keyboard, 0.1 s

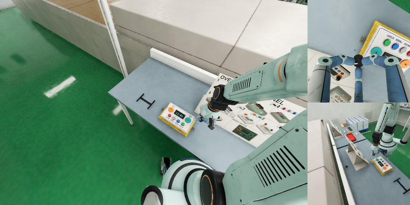R 288 582 234, 1 100 0, -73 1 69, 19, tips 0 -18 132, 15 8 133, -15 8 133. Base. Camera 1536, 0 86 51, 100 0 0

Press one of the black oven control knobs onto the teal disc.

> a10 w3 q9 x15
